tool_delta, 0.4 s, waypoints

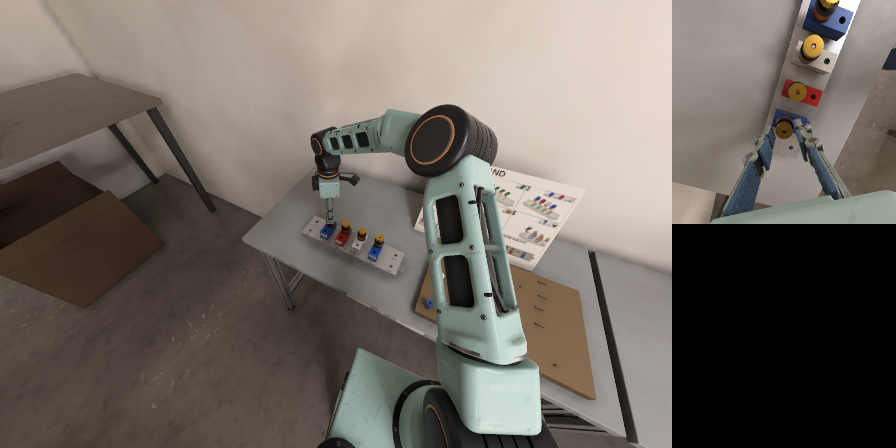R -22 596 544, 1 100 0, 8 0 -100, 34. Base. Head 24 50. Camera 694, 0 77 64, 100 0 0

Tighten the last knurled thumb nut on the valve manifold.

R501500501501500397500 B500500500
